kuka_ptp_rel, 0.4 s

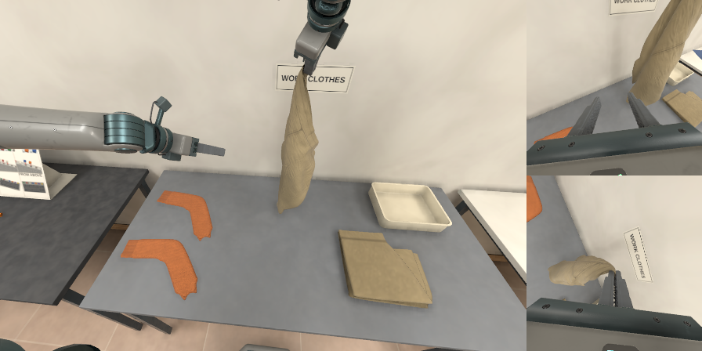R joints 134 18 -118 97 -92 63 -163, 729 -54 1476, 68 0 -74, 66 -45 60, 3. L joints 114 61 -125 127 47 -33 71, 640 223 1253, 65 -43 -63, -41 -89 18, 64. Torso joints 931. Base. Head 6 45. Camera 138 11 1659, 70 7 -71, 10 -100 0

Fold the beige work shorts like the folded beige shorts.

R: PTP_REL {A1 0.07, A2 -0.64, A3 0.30, A4 -0.72, A5 0.63, A6 0.39, A7 0.25}
R: GRIP(4.9)
L: PTP_REL {A1 -2.14, A2 3.85, A3 -1.67, A4 -1.68, A5 4.47, A6 10.29, A7 -22.67}
SET_torso({t1 -1.4})
